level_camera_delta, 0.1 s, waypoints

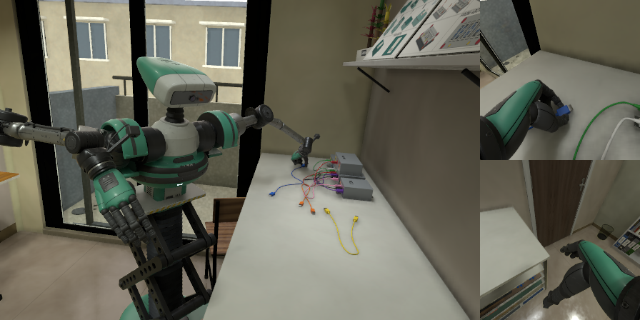R -197 353 648, 42 88 21, 44 1 -90, 96, tips 15 -12 123, 21 106 124, 4 106 125, -13 107 122, -28 104 102. L 405 553 1800, 42 85 32, 63 -1 -78, 6, tips 16 -31 125, 16 -61 125, 6 -44 66, -10 -42 59, -22 -41 53. Base. Camera 568, 2 29 96, 100 -5 0

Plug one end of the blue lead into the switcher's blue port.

R499500499500500500500 L500499500500500500494t500493498i501506498m500500500r500500500l500499499
